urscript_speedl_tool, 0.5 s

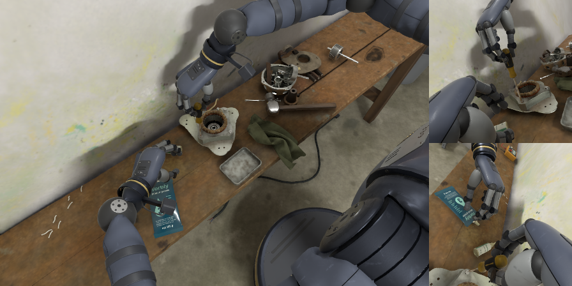R -63 586 472, 1 100 5, -89 3 -46, 15, tips 15 30 125, 24 60 126, 6 60 125, -10 42 59, -21 40 53. L -122 659 354, 37 82 44, 0 47 -88, 31, tips 15 -24 125, 24 -69 126, 6 -69 125, -10 -40 66, -21 -39 59. Base. Camera 783, -3 85 53, 100 3 0

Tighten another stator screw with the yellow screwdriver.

speedl(in_tool([0.000, -0.002, -0.005, 0.00, 0.00, 0.00]), a=5) # right
rq_move(255) # right
set_thumb([0.000, 0.000, 0.000]) # right
set_index([0.000, 0.000, 0.000]) # right
set_middle([0.000, 0.000, 0.000]) # right
set_ring([0.000, 0.000, 0.000]) # right
set_little([0.000, 0.000, 0.000]) # right
speedl(in_tool([0.000, 0.000, 0.000, 0.00, 0.00, 0.00]), a=5) # left
rq_move(173) # left
set_thumb([0.000, 0.000, 0.000]) # left
set_index([0.000, 0.000, 0.000]) # left
set_middle([0.000, 0.000, 0.000]) # left
set_ring([0.000, 0.000, 0.000]) # left
set_little([0.000, 0.000, 0.000]) # left
set_base([0.000, 0.000, 0.000])
